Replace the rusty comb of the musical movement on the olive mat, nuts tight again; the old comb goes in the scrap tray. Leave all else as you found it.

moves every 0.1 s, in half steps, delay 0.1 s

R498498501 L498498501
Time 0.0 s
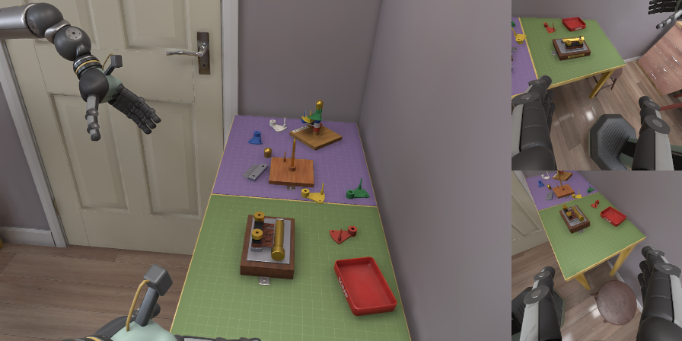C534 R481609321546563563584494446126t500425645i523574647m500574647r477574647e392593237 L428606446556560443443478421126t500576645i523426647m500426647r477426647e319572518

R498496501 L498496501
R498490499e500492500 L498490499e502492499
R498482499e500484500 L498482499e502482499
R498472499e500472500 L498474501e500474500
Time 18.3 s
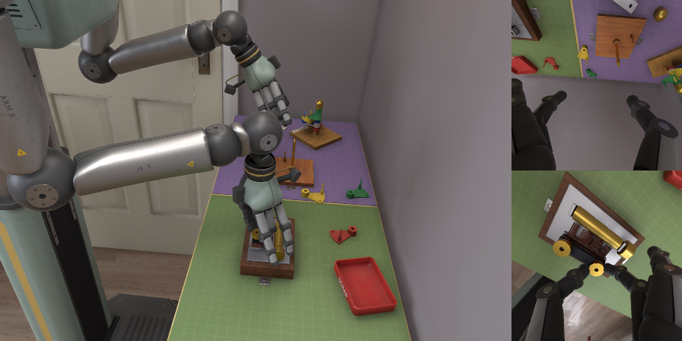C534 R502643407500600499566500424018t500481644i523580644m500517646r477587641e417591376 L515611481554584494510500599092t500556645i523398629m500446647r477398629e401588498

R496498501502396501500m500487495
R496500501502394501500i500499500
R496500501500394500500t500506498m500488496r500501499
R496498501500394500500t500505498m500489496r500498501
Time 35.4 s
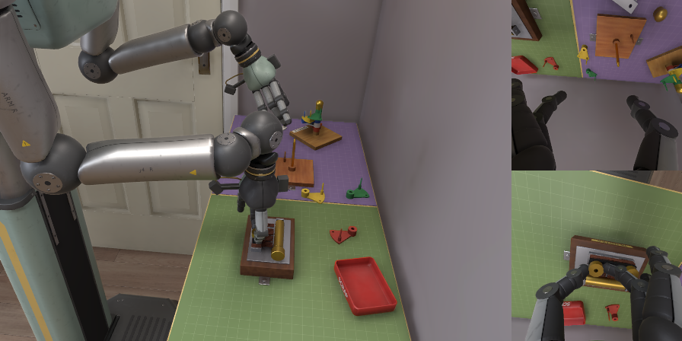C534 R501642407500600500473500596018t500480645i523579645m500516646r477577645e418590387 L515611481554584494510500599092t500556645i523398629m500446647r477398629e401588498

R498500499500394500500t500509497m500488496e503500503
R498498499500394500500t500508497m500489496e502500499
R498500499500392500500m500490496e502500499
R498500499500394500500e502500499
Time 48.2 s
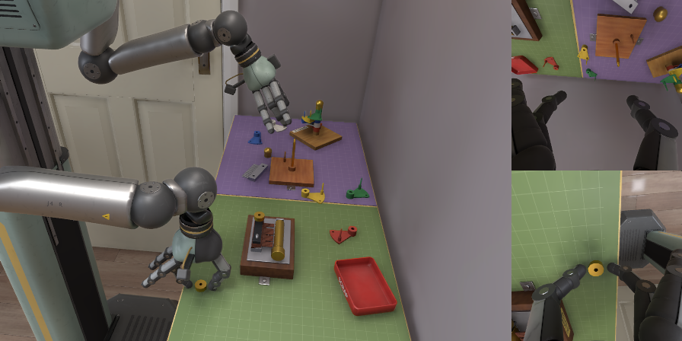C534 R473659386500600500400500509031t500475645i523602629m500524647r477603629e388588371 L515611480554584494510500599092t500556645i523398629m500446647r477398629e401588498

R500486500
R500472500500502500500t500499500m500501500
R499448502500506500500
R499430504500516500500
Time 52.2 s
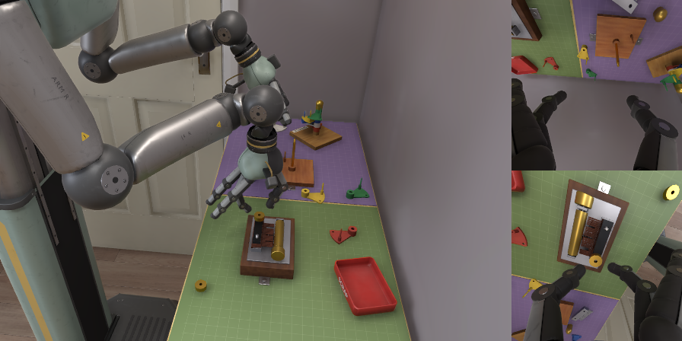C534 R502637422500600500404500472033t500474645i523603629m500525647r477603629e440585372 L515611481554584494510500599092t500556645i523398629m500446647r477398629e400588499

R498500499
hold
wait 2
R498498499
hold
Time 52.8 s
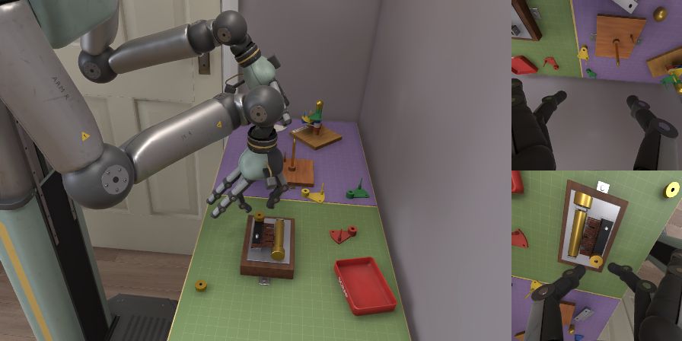C534 R502637422500600500404500473033t500474645i523603629m500525647r477603629e440585372 L515611481554584494510500599092t500556645i523398629m500446647r477398629e401588498

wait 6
R497504497
R497512497t500502500m500498500
R498520499t500504499i500499501m500494498r500498501
R498524501t500501500i500499500m500499500r500499500
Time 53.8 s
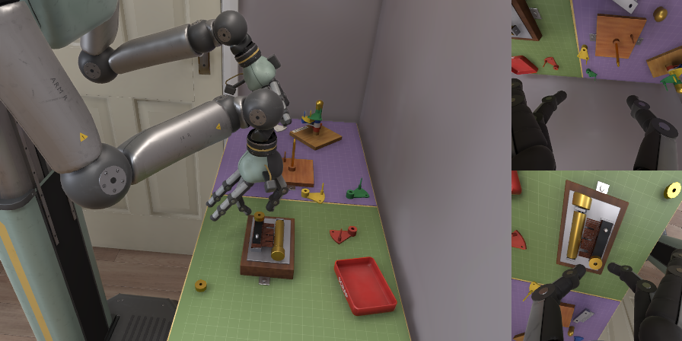C534 R502639421500600500404500473032t500474645i523603629m500524647r477603629e439586372 L515611481554584494510500599092t500556645i523398629m500446647r477398629e401588498

R498522499i500500499
R498516499t500501500i500501499m500500501r500501499
R498508501500496500500t500505500m500495500
R499502498500492500500r500501500
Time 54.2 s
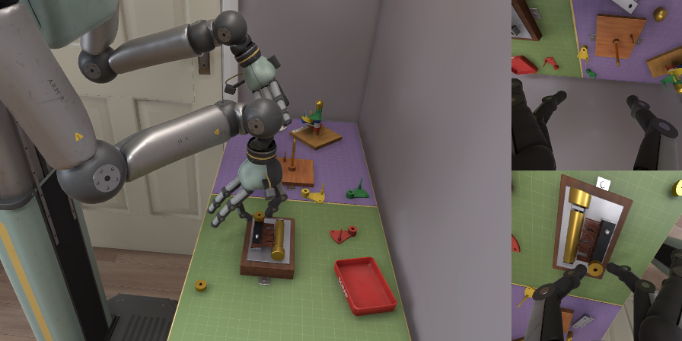C534 R502643422499600500404500472029t500476645i523603629m500522647r477602629e436587377 L515611481554584494510500599092t500556645i523398629m500446647r477398629e401588498

R499498498499492498500t500505500
R498498499499492498500t500501500i500499501m500497499r500499501
R498498499500490500500t500504498i500495504m500492497r500495504
R498498499500480500500t500508497i500494505m500487495r500494505
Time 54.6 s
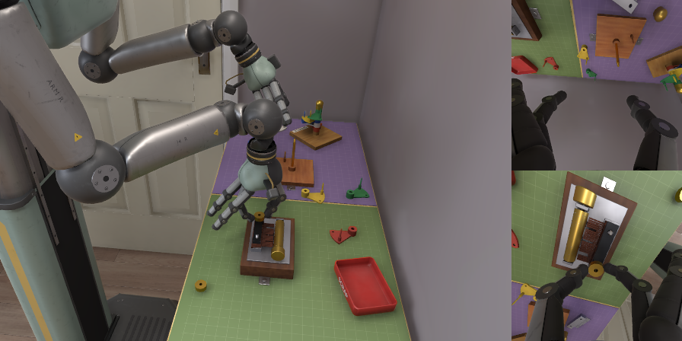C534 R503643422500600500406500466021t500479645i523603629m500518646r477602630e435587377 L515611481554584494510500599092t500556645i523398629m500446647r477398629e401588498

R498498499500446500500t500510496i500494505m500486494r500494505
R498498499500412500500t500511497i500494505m500486495r500494505
R498498499500396500500i500494505r500494505
R498496499500392500500i500493505r500493505
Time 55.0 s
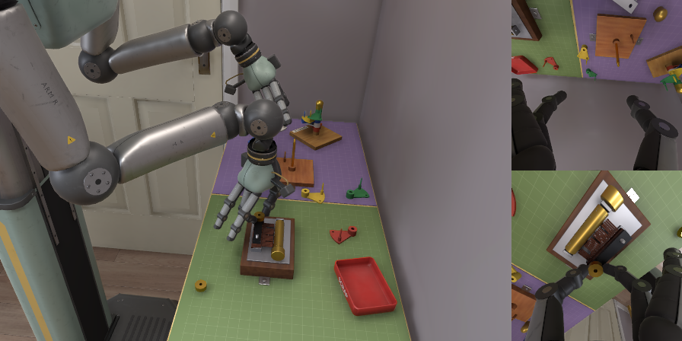C534 R503643421500600500431500427018t500480645i523595635m500516646r477595635e433588377 L515611481554584494510500599092t500556645i523398629m500446647r477398629e401588498

R498498499500392500500t500510496i500493504r500493504
R499498498502396499500i500493504r500493504
R498498499502392499500i500493504m500487495r500493504
R498498499500394500500t500509497i500493504r500493504
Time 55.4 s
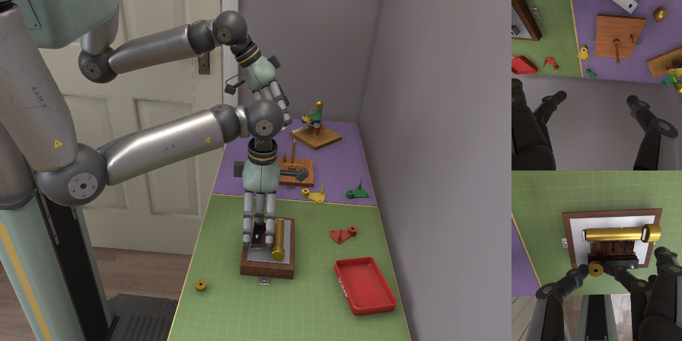C534 R503643421500600500505500400018t500480645i523587640m500516646r477587641e428589377 L515611481554584494510500599092t500556645i523398629m500446647r477398629e400588498

R498498499500394500500t500510497i500493504r500493503
R498498499500394500500
R498498499502394499500i500496502m500486495r500496502
R498498499502394501500
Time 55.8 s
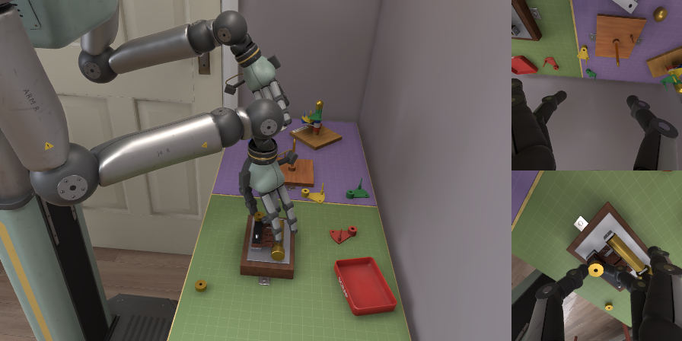C534 R503643422500600499575500434018t500480645i523580644m500516646r477579644e424590378 L515611481554584494510500599092t500556645i523398629m500446647r477398629e401588498

R498498499500392500500
R498498499500394500500
R498498499500394500500t500509497i500499500m500488495
R498498501500394500500t500508497m500488496
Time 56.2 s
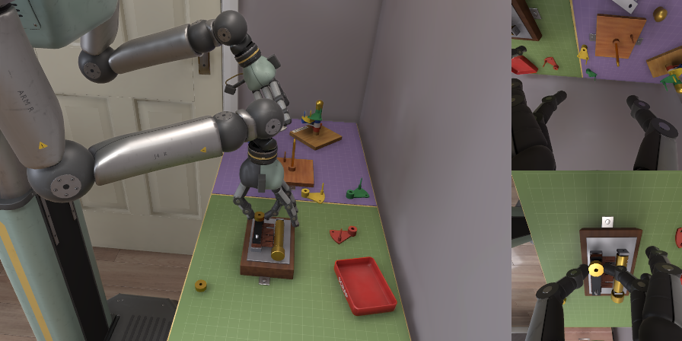C534 R503643422500600500600500509018t500480645i523578645m500516646r477578645e422590381 L515611481554584494510500599092t500556645i523398629m500446647r477398629e401588498

R498498499500396500500
R498498499501396502500m500489496
R498498501501394502500
R498498501500394500500t500507498
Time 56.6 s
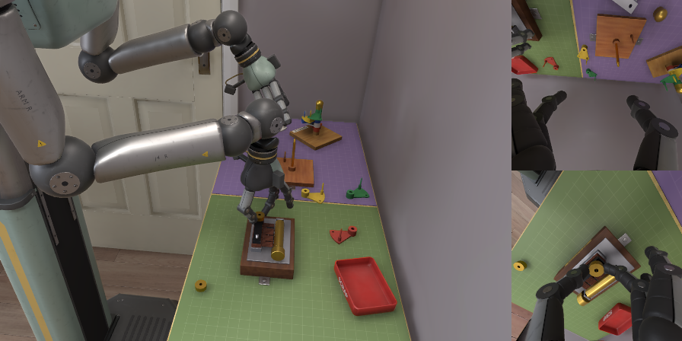C534 R503643422500600500563500577019t500480645i523577645m500517646r477578645e422590384 L515611481554584494510500599092t500556645i523398629m500446647r477398629e401588498

R498498499502394499500
R498498499502394499500
R498498499500396500500
R498498501500394500500e506500507
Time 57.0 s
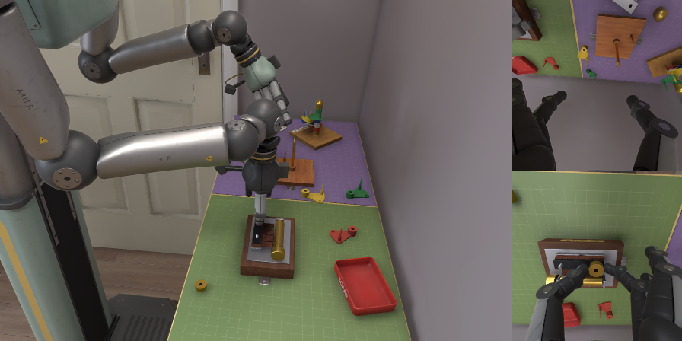C534 R503643422500600500489500599019t500480645i523577645m500517646r477578645e423589387 L515611481554584494510500599092t500556645i523398629m500446647r477398629e401588498

R498498499500392500500e502500499
R498498499500394500500e499500498
R498498499500394500500m500490496e502500499
R498498499500394500500e502500499
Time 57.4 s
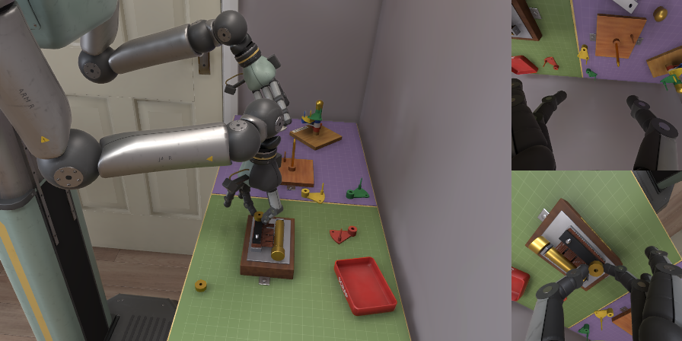C534 R503643422500600500421500562019t500480645i523577645m500516646r477578645e423589388 L515611481554584494510500599092t500556645i523398629m500446647r477398629e401588498

R498498499500392500500e502500499
R499498498502396499500e502500499
R499498498502416499500
R498498501500438500500e502500499
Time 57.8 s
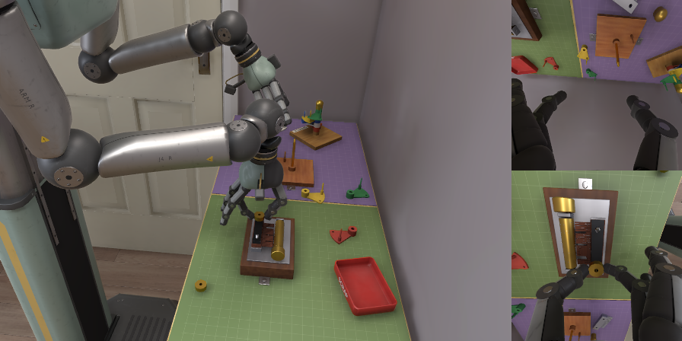C534 R503643421499600500401499489019t500480645i523577645m500517646r477578645e423589388 L515610481554584494510500599092t500556645i523398629m500446647r477398629e401588498

R498498501499466498500t500508497m500488496
Rt500505498m500492498
Rt500504498i500501500m500494498r500501499
Rt500503499i500505498m500496499r500505498
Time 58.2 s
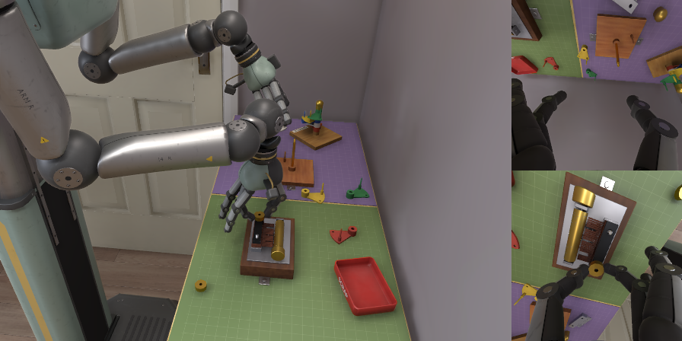C534 R503643421500600500405500469019t500480645i523578645m500517646r477578645e423589388 L515611481554584494510500599092t500556645i523398629m500446647r477398629e401588498

Rt500502499m500497499
R498500499500504500500t500501500i500500499m500499500r500501500
R498500499500506500500t500500501i500497501m500499500r500496502
R498498501500508500500t500499500m500501500
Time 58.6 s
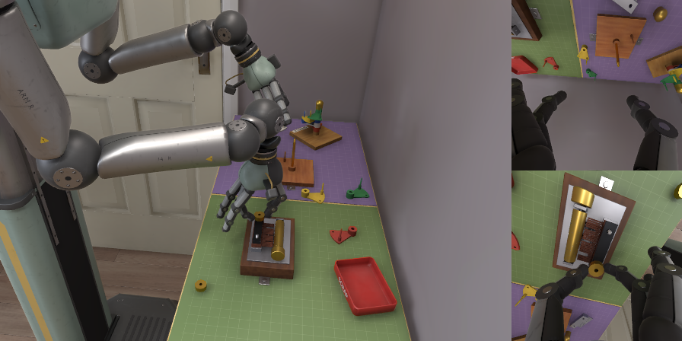C534 R503643421500600500404500471021t500479645i523580644m500518647r477581644e423589388 L515611481554584494510500599092t500556645i523398629m500446647r477398629e401588498

R498498501500516500500i500498501r500497501
R498498501500550500500t500499500m500501500
R498500499500588500500t500497500m500503500
R498500499500608500500
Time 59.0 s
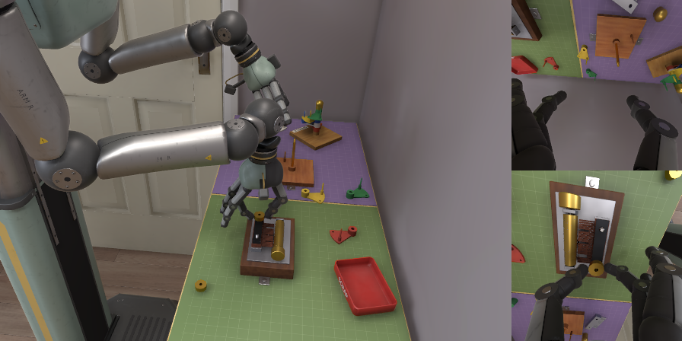C534 R503643422500600500400500497023t500478645i523578645m500519647r477577646e423589387 L515611481554584494510500599092t500556645i523398629m500446647r477398629e401588498

R498498499500612500500
R500498500500610500500i500511494m500502500r500512493
R500498500500612500500i500514492m500502500r500519489
R499498498498610501500i500518490r500520488
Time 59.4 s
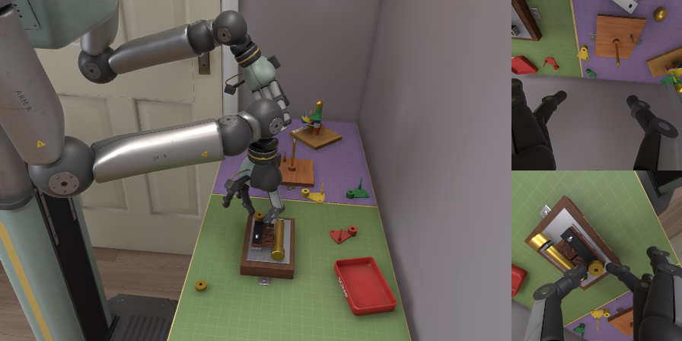C534 R503643422500600500431499572028t500476645i523582643m500522647r477583643e422590384 L515611481554584494510500599092t500556645i523398629m500446647r477398629e401588498

R498498499498610501500i500515490r500514490
R498498501499612498500i500510492r500508494
R499500498499612498500
R499500498500610500500i500503498r500503497
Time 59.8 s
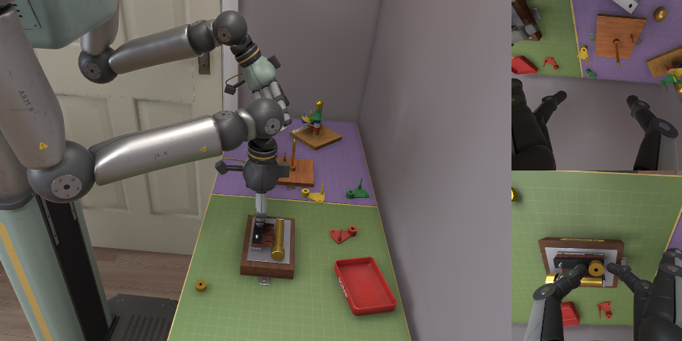C534 R503643422500600500507500600029t500476645i523598634m500523647r477600631e422590381 L515611481554584494510500599092t500556645i523398629m500446647r477398629e401588498

R498498499500612500500i500505496
R498498499500612500500i500504496
R499498498500610500500i500503497
R499498498500610500500i500502498
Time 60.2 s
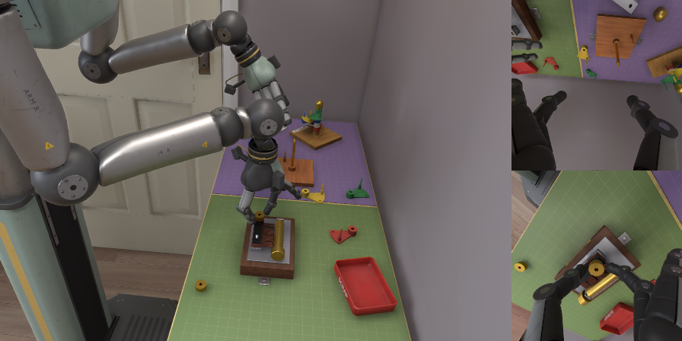C534 R503643422500600500579500561030t500476645i523600631m500523647r477602629e425590379 L515611481554584494510500599092t500556645i523398629m500446647r477398629e401588498

R498500499500612500500i500503498e527494493
R498500499500610500500
R498498499498610501500i500503497
R498498499498610501500
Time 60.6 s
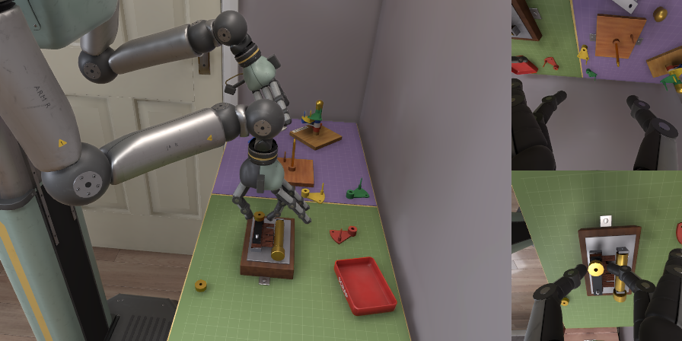C534 R503643422500600500598500482030t500476645i523601630m500523647r477602629e429589378 L515611481554584494510500599092t500556645i523398629m500446647r477398629e401588498

R498498499499608498500i500501499
R498498499499610498500
R498498499500612500500e519494501
R498500499500610500500e504498501
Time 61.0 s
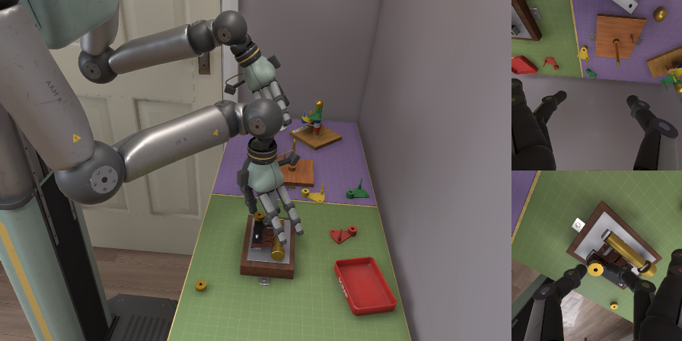C534 R503643421500600500553500415030t500476645i523603629m500523647r477602629e435587377 L515611481554584494510500599092t500556645i523398629m500446647r477398629e401588498

R498498499500612500500e498500501
R496498499500610500500e500500500
R496498499500610500500e500500500
R498498499500610500500e501500502
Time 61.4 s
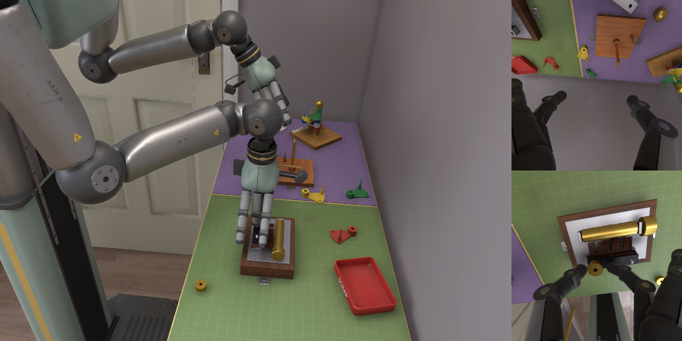C534 R503643421500600500473500404030t500476645i523603629m500523647r477602629e435587377 L515611481554584494510500599092t500556645i523398629m500446647r477398629e401588498

R498498501500612500500e501500502
R498500501500612500500e501500502
R498500501500604500500t500502500m500498500e502500501
R498498499500562500500t500506500m500495500
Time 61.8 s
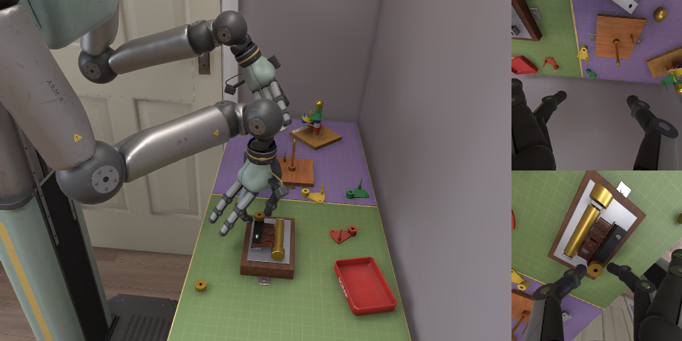C534 R503643422500600500411500454030t500476645i523603629m500523647r477602629e435587377 L515611481554584494510500599092t500556645i523398629m500446647r477398629e401588498

R498498499500518500500m500495500
R498498499499496498500t500503499m500496499r500500501
R498498499500490500500t500505498i500496503m500493497r500497503
R498498499500488500500t500507497i500494505m500490496r500494505
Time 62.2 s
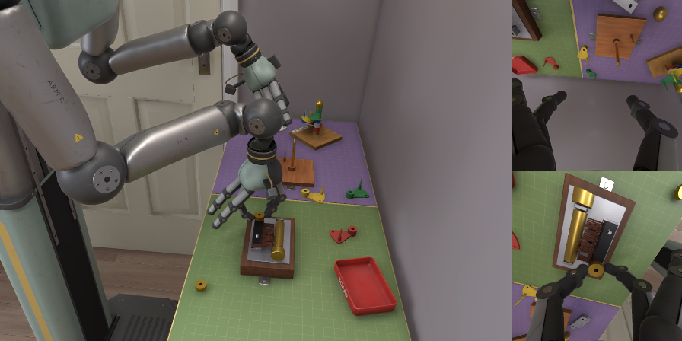C534 R503643422500600500405500468021t500479645i523603629m500518646r477603629e436587377 L515611481554584494510500599092t500556645i523398629m500446647r477398629e401588498

R498498499500480500500i500494505m500492497r500494505
R498498499500446500500i500494505m500492497r500494505
R498498499500412500500t500508497i500494505m500490497r500494505
R498498499500396500500t500509497i500493505r500493505
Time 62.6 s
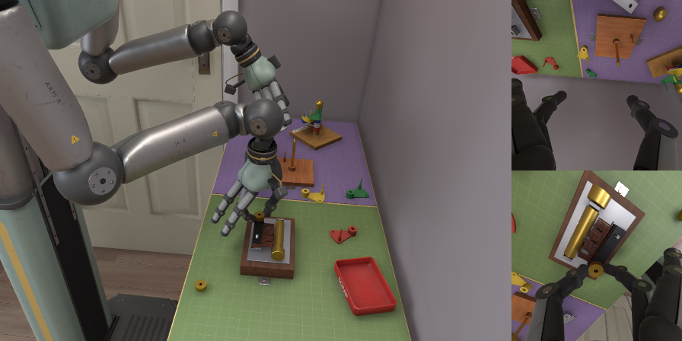C534 R503643421500600500419499441019t500480645i523595635m500517645r477596635e434588377 L515611481554584494510500599092t500556645i523398629m500446647r477398629e401588498

R498498499502394499500t500510497i500493504m500488496r500493505
R498498499502392499500t500511496i500493504m500487495r500493504
R498498499500394500500i500493504r500494504
R498498499500392500500i500493504r500495503
